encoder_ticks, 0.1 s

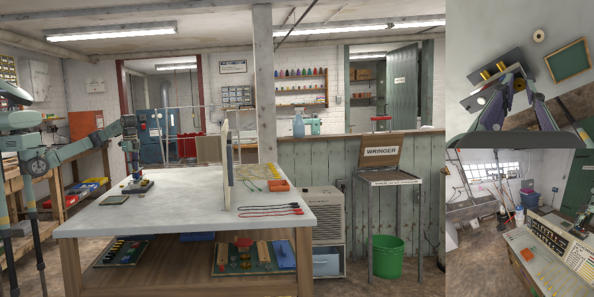R joints -41 106 75 88 74 105 163, 750 -49 999, 0 0 -100, -56 -83 0, 23. Torso joints 616. Base. Camera 1144 -1888 1316, 5 99 -13, 100 -6 -6
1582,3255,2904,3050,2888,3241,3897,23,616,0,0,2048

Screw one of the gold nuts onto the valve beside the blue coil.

1582,3256,2905,3050,2886,3240,3875,38,616,0,0,2048
